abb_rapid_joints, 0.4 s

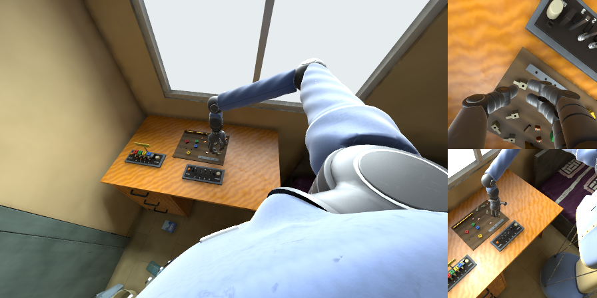R joints 78 48 -107 102 -66 -13 62, 684 -316 834, -1 0 -100, 17 99 0, 16, tips 0 -20 177, 15 19 179, -15 19 178. Torso joints 860. Base. Head -30 53. Camera 122 -45 1667, 52 -30 -80, -50 -87 0
MoveAbsJ [78.0,48.3,-107.0,101.8,-66.3,-13.1,61.5], vmax, fine, tool0;
g_MoveTo 16.2;
Set_thumb [0.0,-20.1,176.6];
Set_index [15.2,18.7,178.5];
Set_middle [-15.2,18.5,178.1];
Set_torso [859.7];
Set_base [0.0,0.0,0.0];
Set_head [-29.8,52.7];

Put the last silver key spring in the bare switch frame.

MoveAbsJ [76.3,49.8,-104.8,97.1,-65.9,-12.5,78.6], vmax, fine, tool0;
g_MoveTo 16.0;
Set_thumb [0.0,-20.2,176.6];
Set_index [15.2,18.8,178.5];
Set_middle [-15.2,19.0,178.1];
Set_torso [858.3];
Set_base [0.0,-0.1,0.0];
